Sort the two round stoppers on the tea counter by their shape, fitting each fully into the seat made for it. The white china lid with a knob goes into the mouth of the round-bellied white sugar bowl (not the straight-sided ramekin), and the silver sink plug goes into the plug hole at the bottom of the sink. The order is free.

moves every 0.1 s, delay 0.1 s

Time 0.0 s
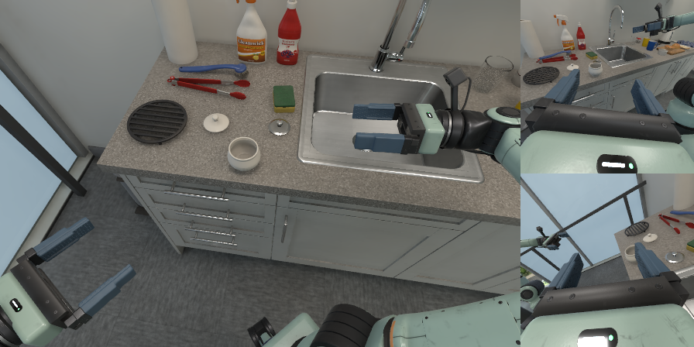C555 R540591345402512518521526594094e582568263 L441598291564513576575512435094e436559187

hold
R499500501
R497498505501501499500
R492496512502503498500
R487493521504506496500
R480490530506508495500
R474486538508510494500
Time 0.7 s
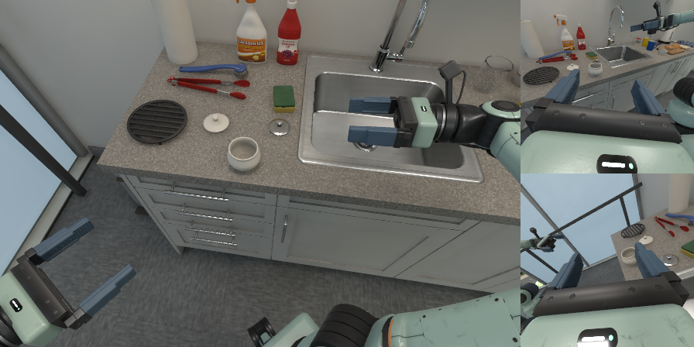C555 R538589349404515522525523594094e581567264 L441598291564513576575512435094e436559187

R467484546509512493500e477487515
R461483553510514493500e472486518
R455483559511516493500e468485522
R449484562511517493500e466487524
R445486564510518493500e464489527
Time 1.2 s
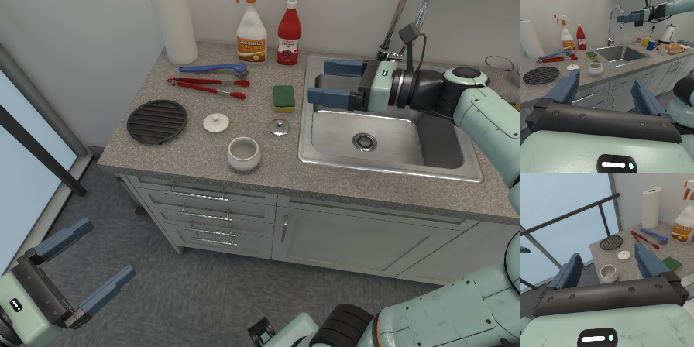C555 R523583370411520542543507590094e572562270 L441598291564513576575512435094e436559187

R441492564509519494500e462492529
R439498563507520495500e462495532
R438506560505521495500e461499534
R439515556502521496500e462502536
R442526550498521496500
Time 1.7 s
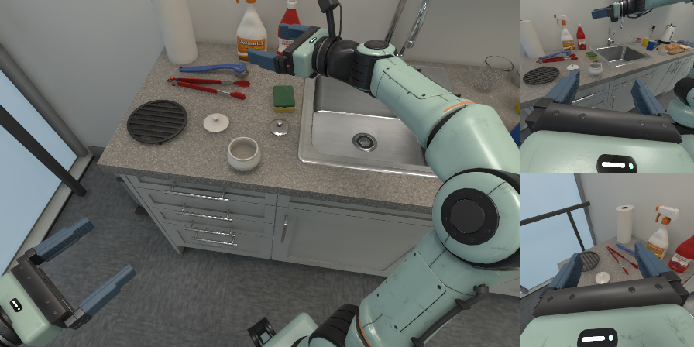C555 R495582398430522568568492573094e553558286 L441598291564513576575511435094e436559187

R446536542495521497500
R451546534492521496500e467513537
R456554526489520496500e470516536
R464561518486519496500e473519535
R470563510484518496500e476520533
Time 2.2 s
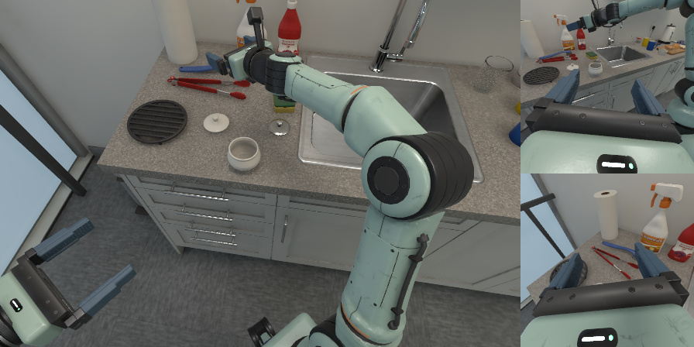C555 R476598412451532581584495553094e541562299 L441598291564513576575511435094e436559187

R475564501482516495500e479521530
R480562494481515495500e482521527
R485559489481512495500e485520524
R488553486483510495500e488518521
R491545485485508495500e491516518
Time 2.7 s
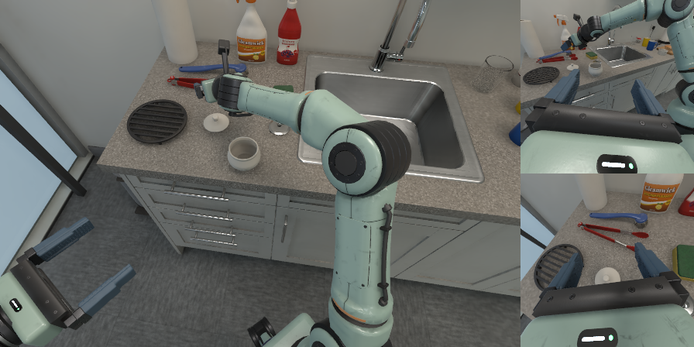C555 R466626411473558577594500533094e531572313 L441598291564513576575512435094e436559187

R494537485487507496500e493513514
R496527487489505497500e495510510
R498518491493503498500e497507507
R498509495496501499500
R499504498
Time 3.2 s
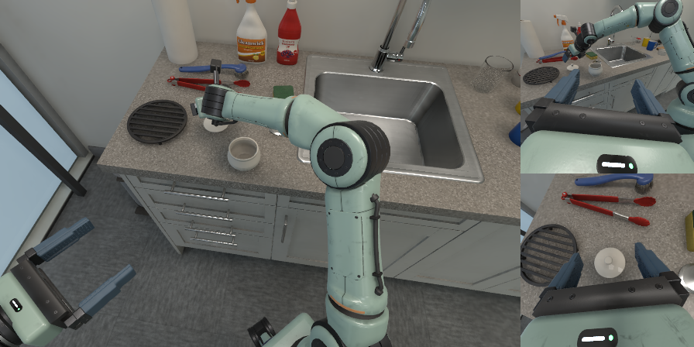C555 R465637406481569570596500527094e529576317 L441598291564513576575512435094e436559187

hold
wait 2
R499506503
R497513506500500500482
R496520508
R496522508500500500460
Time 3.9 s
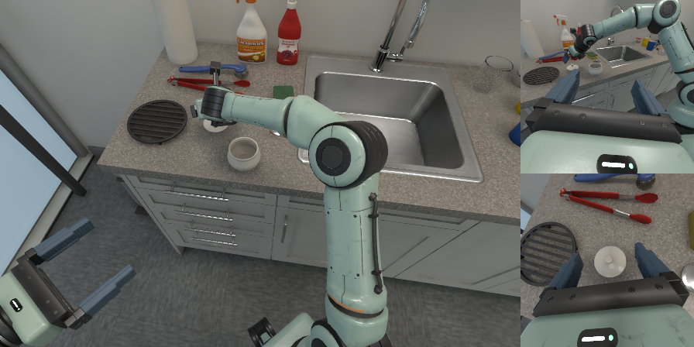C555 R464639407481569569596500527093e529577318 L441598291564513576575512435094e436559187

R498519506500500500473
R498516503500500500488
R499510501
R500507500
R500504500
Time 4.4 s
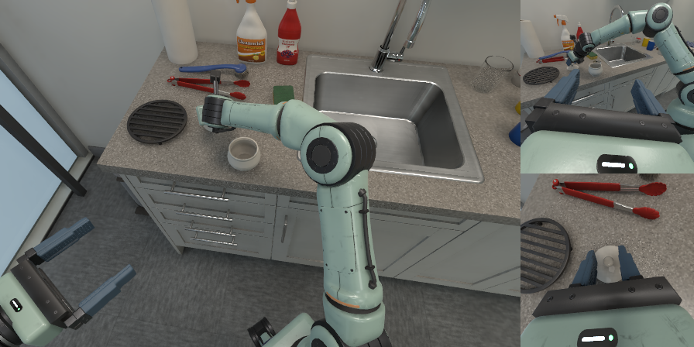C555 R463647409481570569596500526040e527581321 L441598291564513576575512435094e436559187

hold
hold
R500500500500500500460
hold
hold
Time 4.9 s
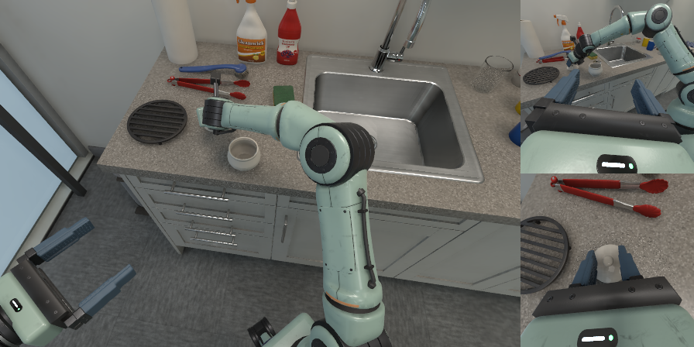C555 R463648409481569569596500526029e527581321 L441598291564513576575512435094e436559187

hold
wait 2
R501489497
R502477494
R505461486
R508451477
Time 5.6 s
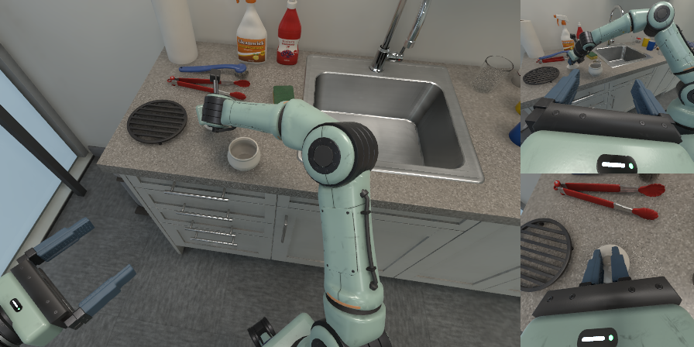C555 R463643408481569569596500526019e527580320 L441598291564513576575511435094e436559187

R512450464500501500500
R516457453
R519472443500502500500
R521485439
R520495440499502499500
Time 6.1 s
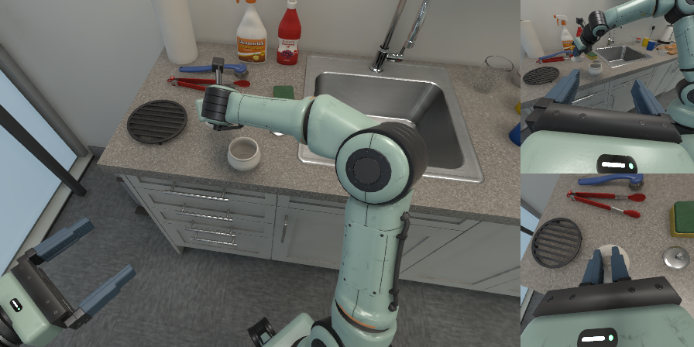C555 R469626391482569570597500525019e535567306 L441598291564513576575511435094e436559187

R519501445499502499500
R514503458
R510503472
R505502486
hold
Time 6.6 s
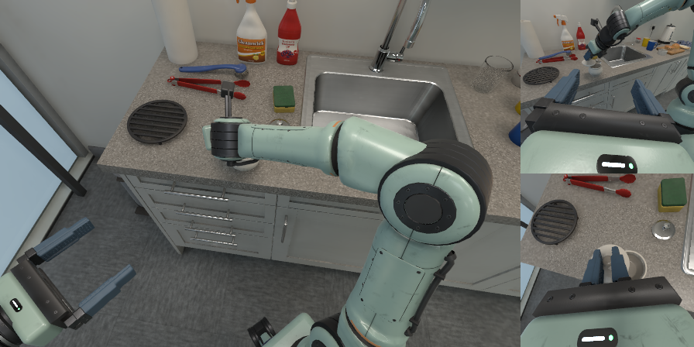C555 R476626372483569570597500523019e543559291 L441598291564513576575512435094e436559187

hold
hold
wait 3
R510500502
R519501503
R527502504
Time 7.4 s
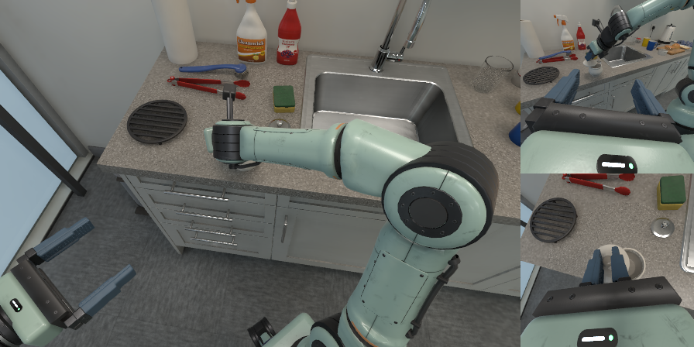C555 R477626371484570570597500523019e543558290 L441598291564513576575511435094e436559187

R526504504
R519507503
R511511501
R504513501
R501513500
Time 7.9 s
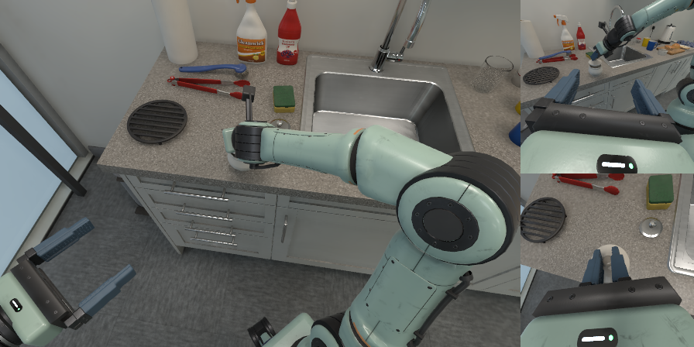C555 R486629373483570570597500523019e546557286 L441598291564513576575512435094e436559187

R500513500
R500512500
R500509500
hold
hold
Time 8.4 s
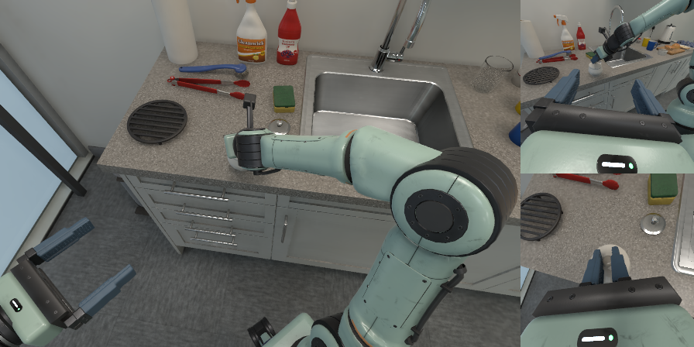C555 R486633373483569570597500523019e545558288 L441598291564513576575512435094e436559187

hold
R500503500500500500522
hold
R500501500
hold
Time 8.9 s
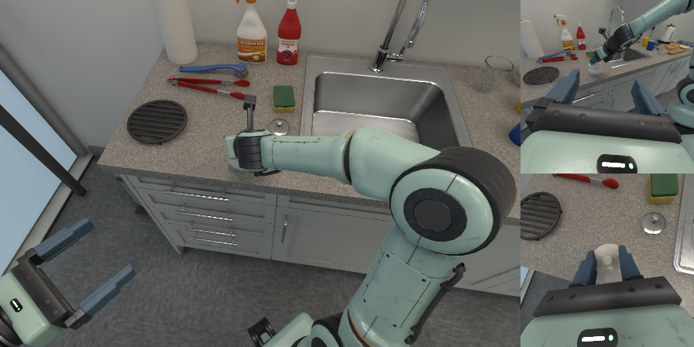C555 R486634373483569570597500523041e545558288 L441598291564513576575511435094e436559187

hold
R500499500
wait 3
R501490501
R503480504
R512472514
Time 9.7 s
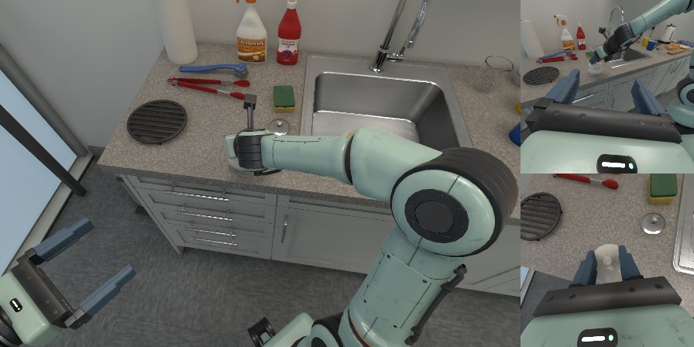C555 R486632373483569570597500523041e545558288 L441598291564513576575511435094e436559187

R521473525
R532484538
R538498545499501500503
R541514548498502500500
R540523546498503500513
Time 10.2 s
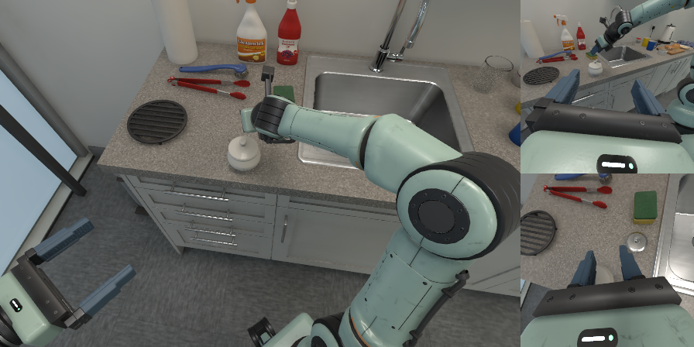C555 R496625386484570570597500523044e547557287 L441598291564513576575512435094e436559187

R537530541497504499500
R532533535497505499504
R524529526496504499500
R516523517497503499500
R509514510498502499500
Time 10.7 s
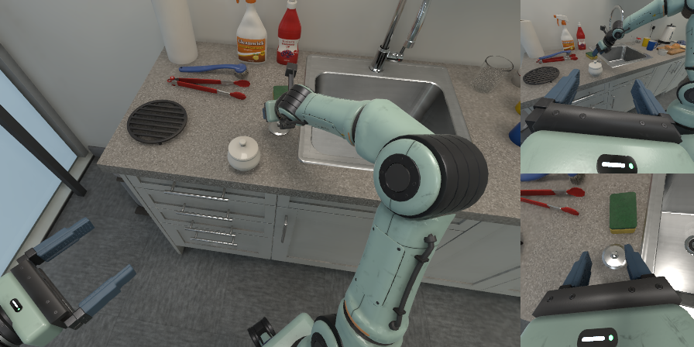C555 R510638401488573567599500517061e545563298 L441598291564513576575511435094e436559186

R505508505
hold
R501502501
hold
hold
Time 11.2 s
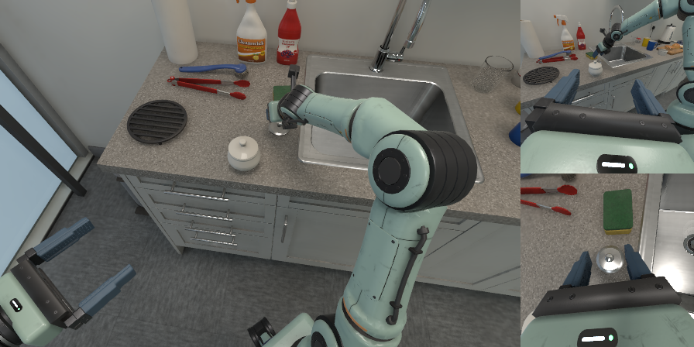C555 R512640403490574566599500516061e544565302 L441598291564513576575512435094e436559187

hold
R499506502
R499513505500500500494
R499520507
R499522507500500500483
R499520505
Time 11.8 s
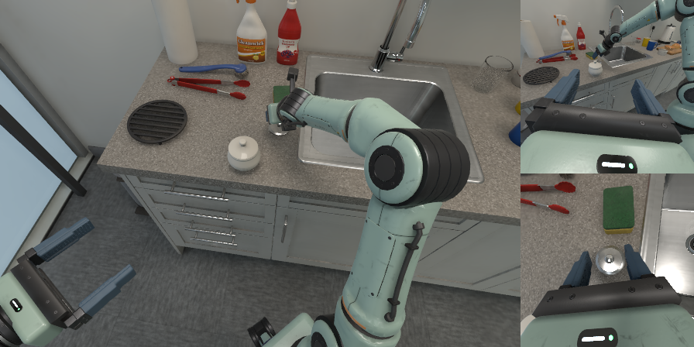C555 R512644404490574566599500516061e544566304 L441598291564513576575512435094e436559187

R499515503500500500480
R500510501
R500506500
hold
R500502500
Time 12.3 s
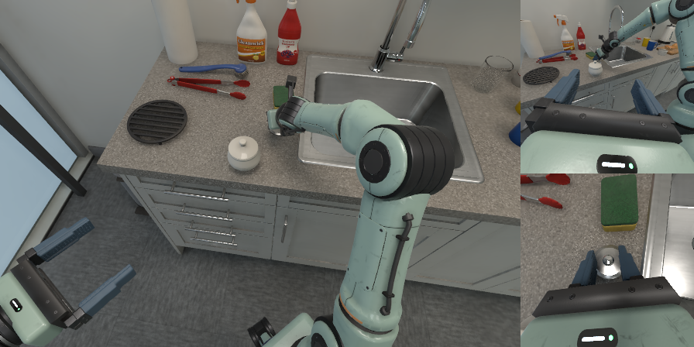C555 R511650405490574566599500516041e542568307 L441598291564513576575512435094e436559187

hold
R500501500500500500460
hold
hold
hold
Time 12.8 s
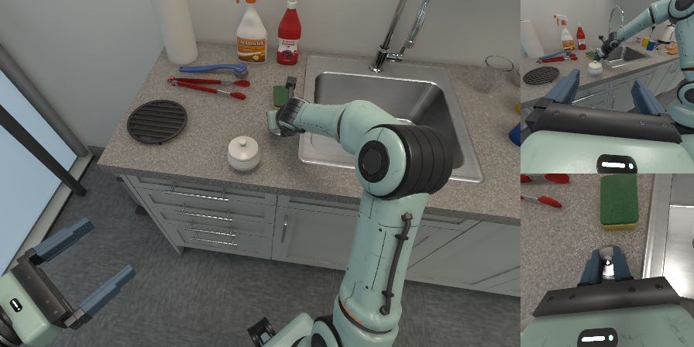C555 R511651406490574566599500516020e542568307 L441598291564513576575512435094e436559187

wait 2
R504490501500501500500
R510480504500503500500
R523467509500508500500
R535462513500512500500
R548467518500517500500
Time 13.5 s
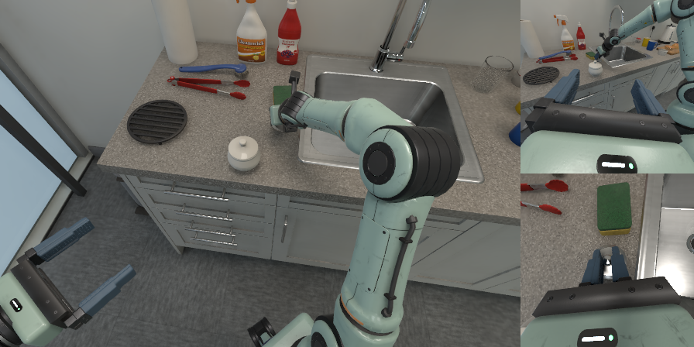C555 R516644407493574566599500510020e544567305 L441598291564513576575512435094e436559187

R557476521500520500500
R563489523500523500500
R565498523500524500500
R565504523501524500500
R565510522501524500500
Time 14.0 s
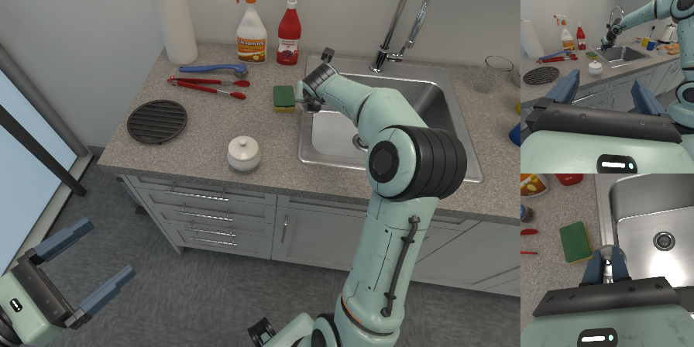C555 R537636415511575566599500484020e546568307 L441598291564513576575512435094e436559187

R564517522501523500500
R561526521500522500500
R555537518500520499500
R548546515500517499500
R539554512500514499500
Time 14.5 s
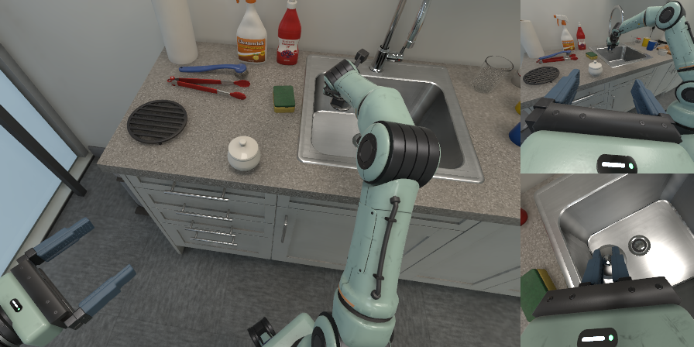C555 R563644424531575559588500453020e546579318 L441598291564513576575512435094e436559187

R531558510501512500500
R525558508501510500500
R520552506501508500500
R514539504500505500500
R509525503500503500500
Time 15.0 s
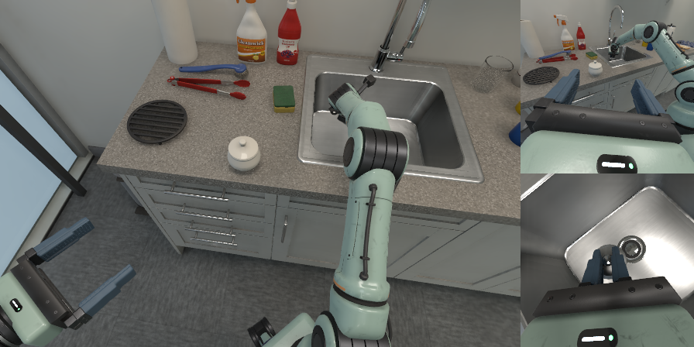C555 R577668428541574552578500438020e546594329 L441598291564513576575512435094e436559187

R504513501
R502505500
hold
hold
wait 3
R508505499
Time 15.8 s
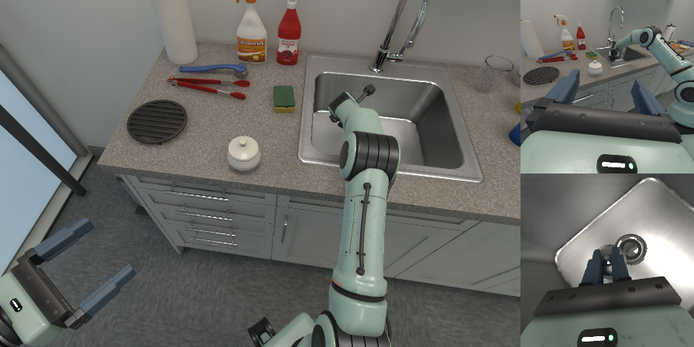C555 R580674429543574551577500436020e547599331 L441598291564513576575512435094e436559187

R517512498
R530521495
R537526495
R537527494
R530525496
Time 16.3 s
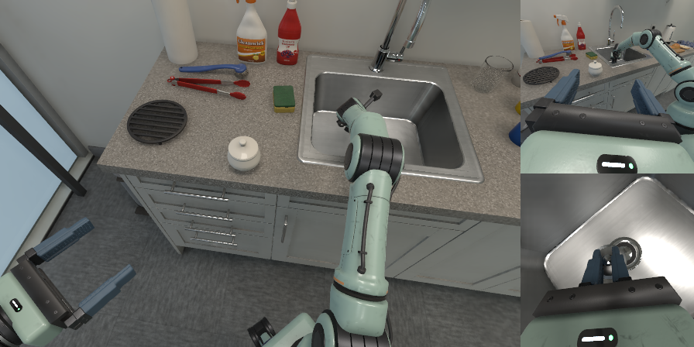C555 R589681427543575551577500436020e552603332 L441598291564513576575512435094e436559187

R519521497
R511518498
R505516499
R503515500
R501515500
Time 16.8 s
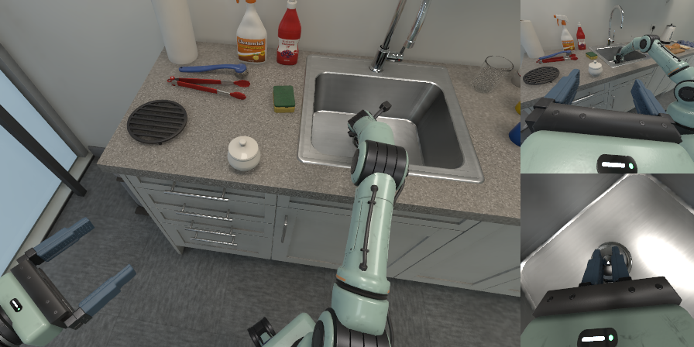C555 R596689426543574551577500436020e555609333 L441598291564513576575512435094e436559187

R500514500
R500509500
R499505500
hold
hold
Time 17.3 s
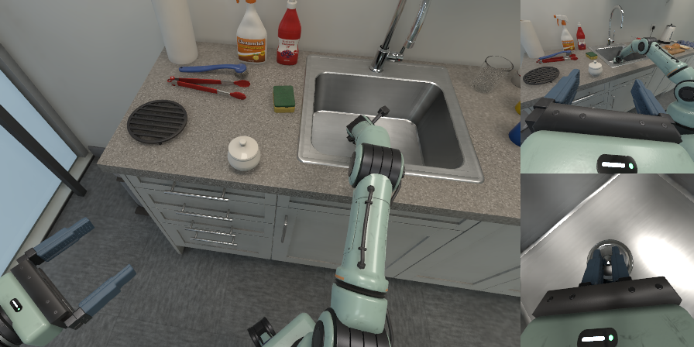C555 R596693426543574552577500436019e554611334 L441598291564513576575512435094e436559187

R499503500500500500521
hold
hold
hold
hold
hold
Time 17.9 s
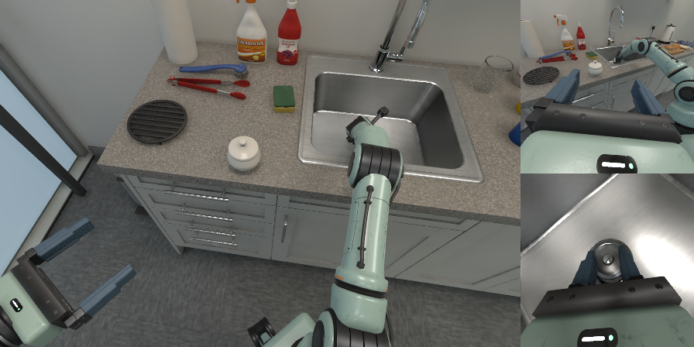C555 R596694426543574551577500436041e554611334 L441598291564513576575512435094e436559187

R500499499
R500491498
R500479496
R499462493
R499449490
R498441487
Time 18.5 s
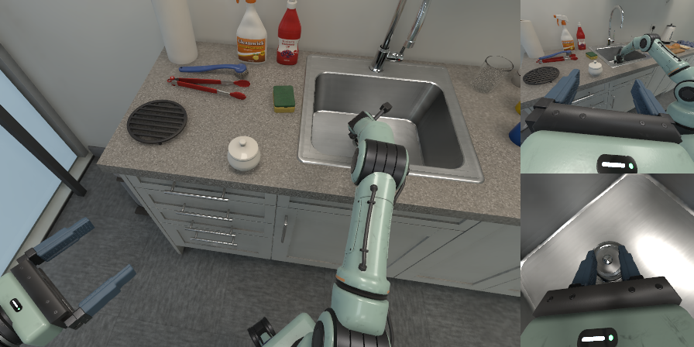C555 R596686425543574552577500436040e554606333 L441598291564513576575512435094e436559187

R498438485500499500500
R497437481500498500500
R496438477500497500508
R495439473501496499500
R495442469501494499517
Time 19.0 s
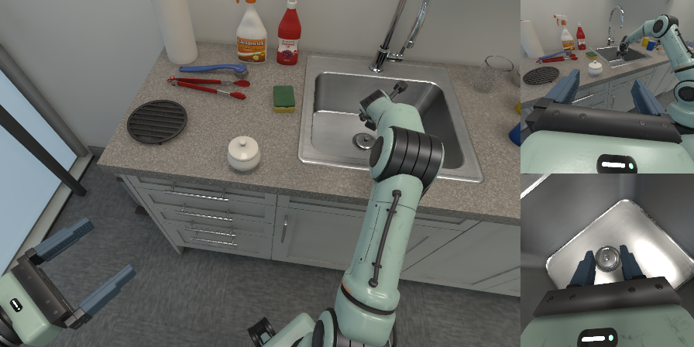C555 R595660417542574553578500438049e555586322 L441598291564513576575512435094e436559187

R494445465502493499500
R494447462502491498514
R493450458503490498500
R492453455503489498513
R492457454503489498500
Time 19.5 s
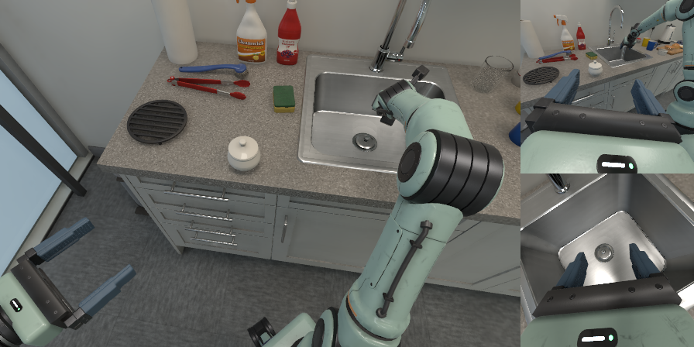C555 R592637402537571560585500447089e554567302 L441598291564513576575512435094e436559187

R491461456503489498505
R493469465503491498500
R495478474502493499500
R498488486501496500500
hold
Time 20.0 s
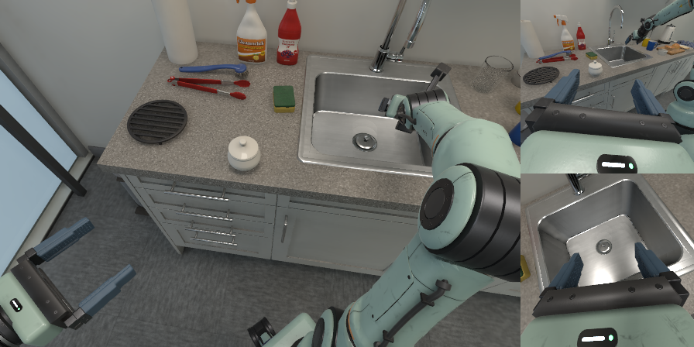C555 R589623386530567568592500460094e550556280 L441598291564513576575512435094e436559187

R500499498
hold
hold
hold
hold
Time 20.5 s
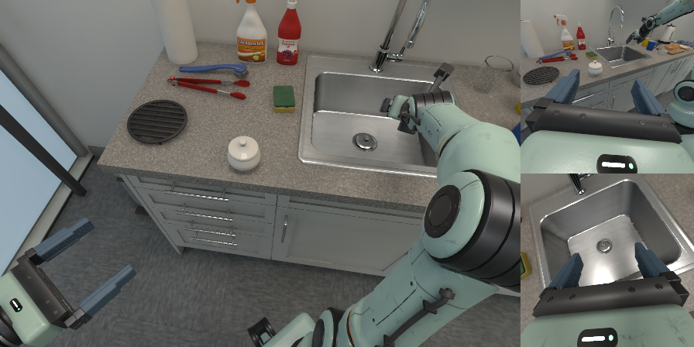C555 R589622385529567568592500460094e550556279 L441598291564513576575512435094e436559187

hold
hold
hold
hold
hold
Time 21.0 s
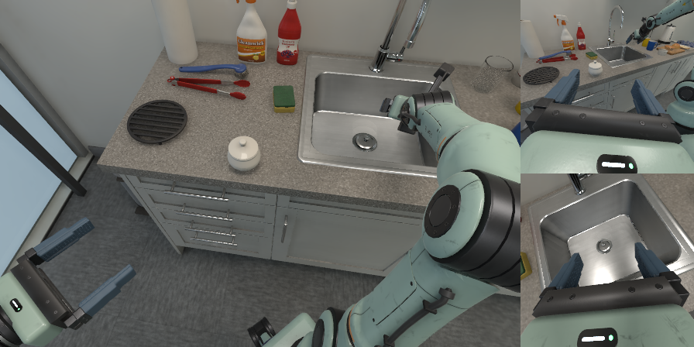C555 R589623385529567568592500460094e550556279 L441598291564513576575512435094e436559187

done
